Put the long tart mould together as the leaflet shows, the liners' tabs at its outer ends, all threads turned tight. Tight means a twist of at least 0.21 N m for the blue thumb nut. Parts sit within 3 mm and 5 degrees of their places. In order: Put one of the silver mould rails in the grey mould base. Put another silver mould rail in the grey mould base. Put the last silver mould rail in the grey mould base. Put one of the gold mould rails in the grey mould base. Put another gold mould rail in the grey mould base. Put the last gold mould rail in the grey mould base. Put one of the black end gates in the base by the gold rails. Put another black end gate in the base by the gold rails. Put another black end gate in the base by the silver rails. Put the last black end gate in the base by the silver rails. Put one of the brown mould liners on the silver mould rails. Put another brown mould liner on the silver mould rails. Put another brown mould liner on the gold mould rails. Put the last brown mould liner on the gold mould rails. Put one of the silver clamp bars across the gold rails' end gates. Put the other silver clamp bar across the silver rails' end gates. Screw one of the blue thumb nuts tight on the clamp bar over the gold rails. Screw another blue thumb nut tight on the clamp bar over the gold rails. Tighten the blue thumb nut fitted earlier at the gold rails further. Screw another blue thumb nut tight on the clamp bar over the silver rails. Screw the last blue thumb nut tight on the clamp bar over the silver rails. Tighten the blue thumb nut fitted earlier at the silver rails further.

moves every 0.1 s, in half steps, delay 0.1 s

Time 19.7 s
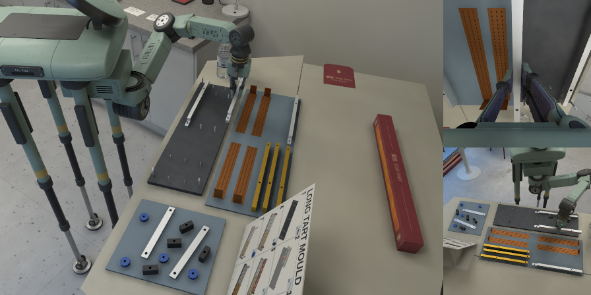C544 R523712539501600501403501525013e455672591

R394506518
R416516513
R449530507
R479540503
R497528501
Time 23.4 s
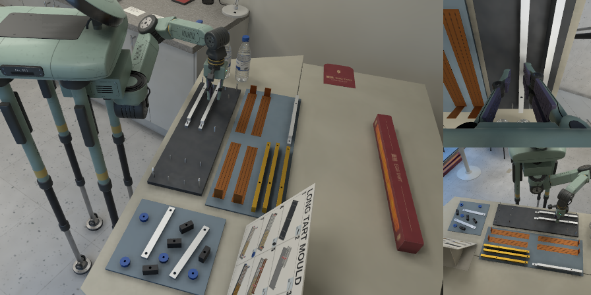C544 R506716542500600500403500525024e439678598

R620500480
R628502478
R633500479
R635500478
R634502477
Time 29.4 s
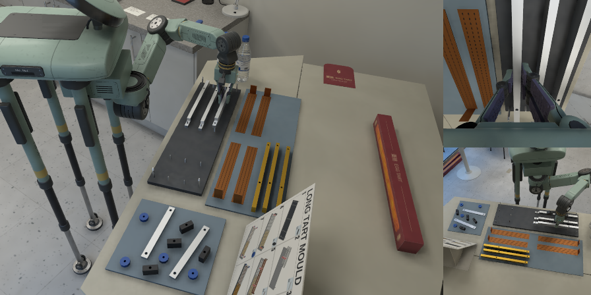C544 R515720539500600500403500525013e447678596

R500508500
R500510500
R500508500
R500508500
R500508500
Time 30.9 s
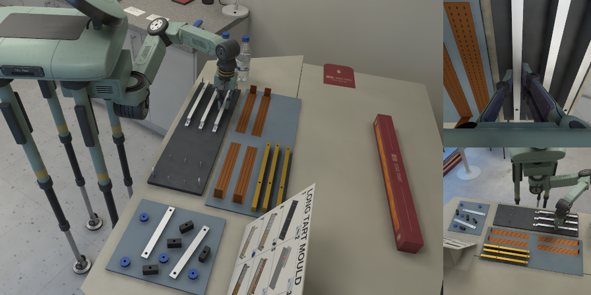C544 R515727539500600500403500525013e447681598

hold
R500502500500500500510
hold
hold
hold
hold
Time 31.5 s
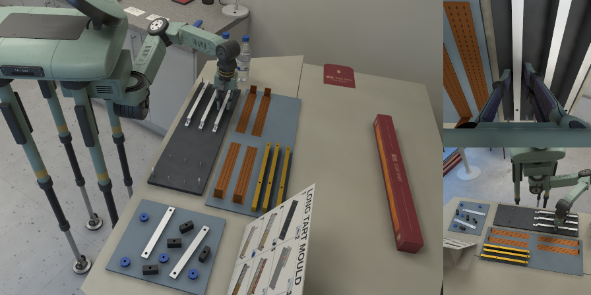C544 R515727539500600500403500525024e447681598

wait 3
R500476500
R499454497
R505440482
R514444461500500500496
R525462430
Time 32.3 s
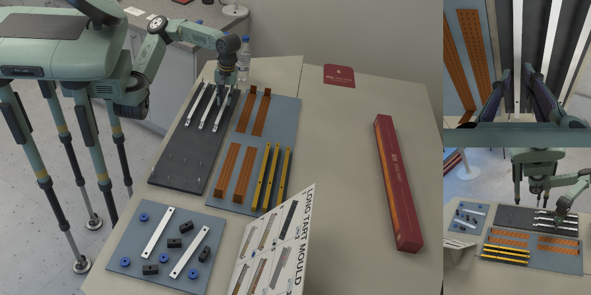C544 R515719538500600500403500525024e448677596

R532484406e584482458
R539496389e604496450
R543500379e607496437
R542500377e609506429
R543500375e601504418
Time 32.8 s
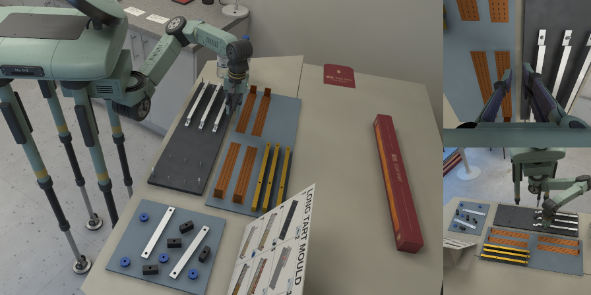C544 R524714513500600501403500525019e470672583

R543502375e589496411
R543502375e589512403
R543500375e583518399
R545502376
R543500379
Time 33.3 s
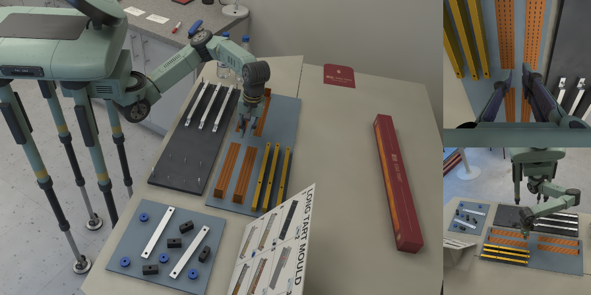C544 R535714480499600501403499525019e496674558

R542500381
R537506399
R530516416
R519530450
R509538480
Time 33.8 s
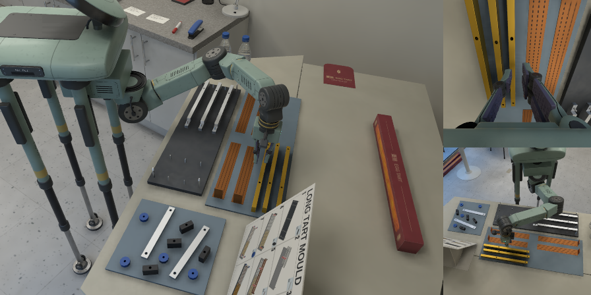C544 R545715451499600501403499525020e506675530

R505528496
hold
hold
hold
R501512503
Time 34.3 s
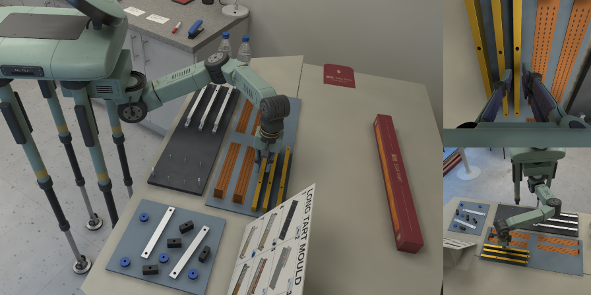C544 R546721448500600500403500525020e508677528

R501524503
R502532501
R502532501
R500526500
R500518500
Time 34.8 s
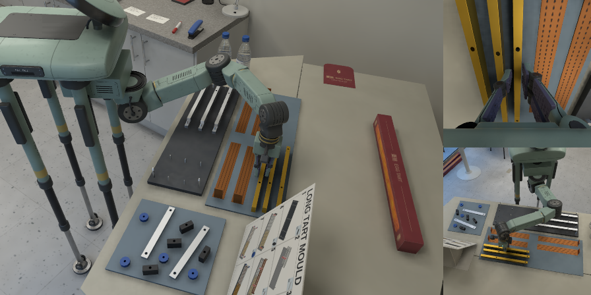C544 R546728449500600500403500525019e509680530

R500510500
hold
hold
R500498500500500500480
hold
hold
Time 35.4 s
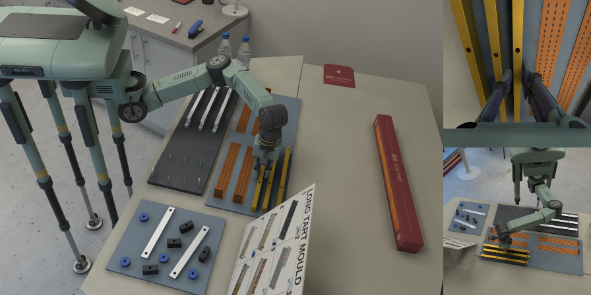C544 R546729449500600500403500525019e509681530

hold
hold
hold
hold
hold
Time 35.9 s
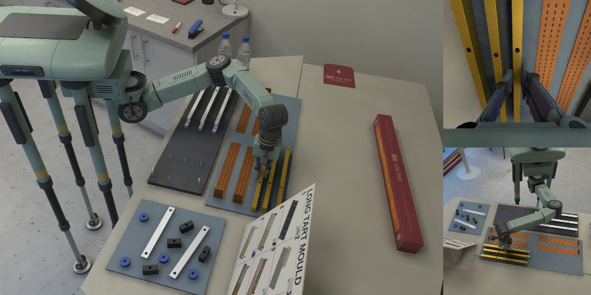C544 R546729449500600500403500525014e509681530

hold
hold
R500480500
R500456500
R494432501
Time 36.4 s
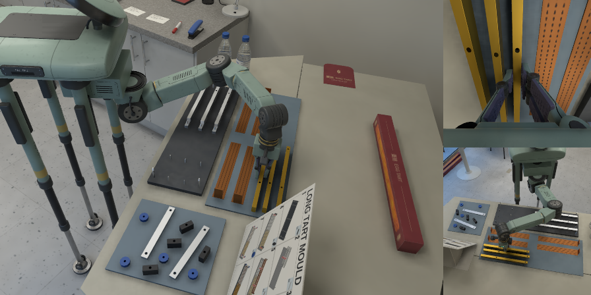C544 R546728449500600500403500525013e509681530

R482422505
R458434515
R433458525
R410480533
R395494538e488510564
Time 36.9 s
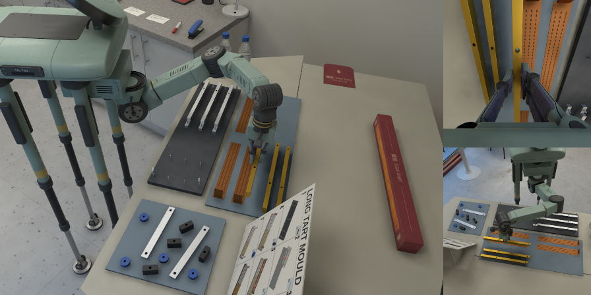C544 R538712452501600500403501525013e504672533

R385500541e489518563
R384500543
R384500543
R382498543
R383500541
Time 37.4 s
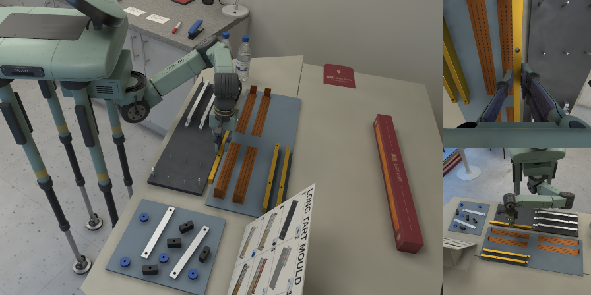C544 R508712462502600500403502525013e499672550

R383500541
R385500541
R397502539
R413512533
R433526525
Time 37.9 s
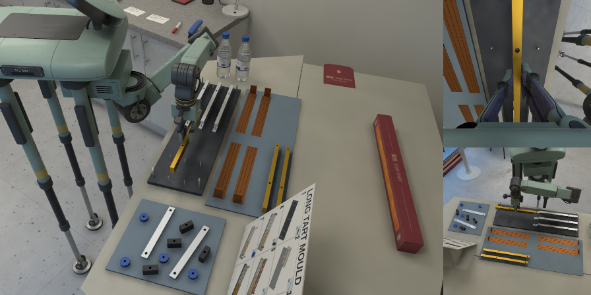C544 R479712473502600500403502525013e491670561

R462538513e514526505
R485540504e532542495
R498526499e526532493
hold
hold
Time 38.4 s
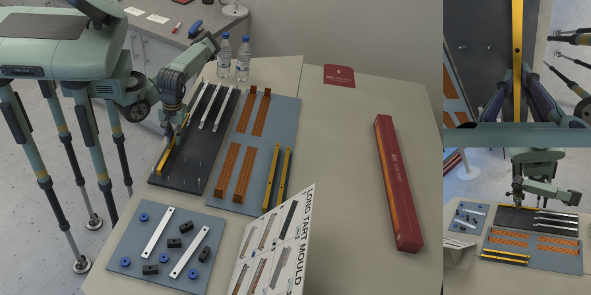C544 R469720476500600500403500525013e494676562

hold
hold
R502500501
R502504501
R502508501
R500508500
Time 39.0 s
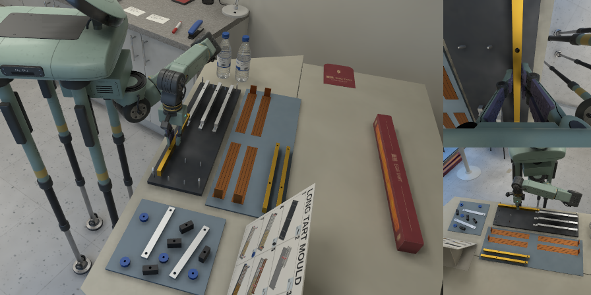C544 R470721477500600500403500525013e494676562

R500508500
R500510500
R500510500
R500508500
R500508500
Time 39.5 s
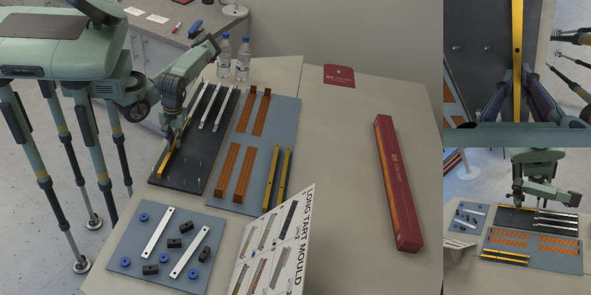C544 R470724477500600500403500525013e495677562

R500510500
R500510500
R500508500
hold
hold
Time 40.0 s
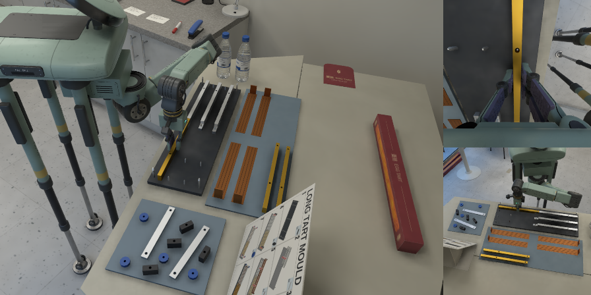C544 R470727477500600500403500525013e495678562

R500500500500500500510
hold
hold
hold
hold
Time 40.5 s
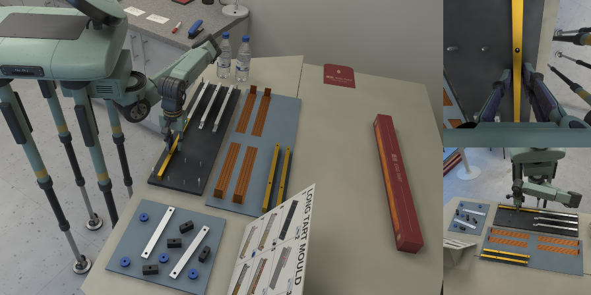C544 R470727477500600500403500525023e495678562

hold
R500480500
R503458499
R516446494
R535446487
R562462479
